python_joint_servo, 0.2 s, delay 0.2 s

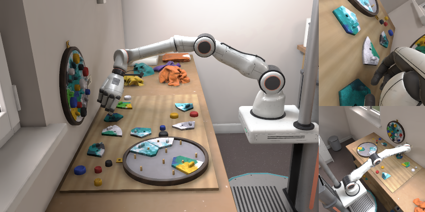R joints 7 56 48 20 82 -142, 844 43 49, 34 1 -94, -1 100 1, 11, tips 25 43 154, 25 90 157, 9 61 105, -14 57 94, -30 56 85. Torso joints 406. Base. Camera 511 1525 679, 6 -93 -37, -100 -4 -4
arm.servo_j([0.128, 0.973, 0.839, 0.344, 1.428, -2.475])
arm.gripper.move(0.011)
arm.move_thumb(0.025, 0.043, 0.154)
arm.move_index(0.025, 0.090, 0.157)
arm.move_middle(0.009, 0.061, 0.105)
arm.move_ring(-0.014, 0.057, 0.094)
arm.move_little(-0.030, 0.056, 0.085)
torso.move(0.406)
base.move(0.000, 0.000, 0.000)

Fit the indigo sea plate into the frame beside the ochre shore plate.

arm.servo_j([0.125, 0.972, 0.848, 0.350, 1.413, -2.478])
arm.gripper.move(0.010)
arm.move_thumb(0.025, 0.045, 0.155)
arm.move_index(0.025, 0.089, 0.157)
arm.move_middle(0.009, 0.062, 0.105)
arm.move_ring(-0.015, 0.057, 0.093)
arm.move_little(-0.030, 0.056, 0.084)
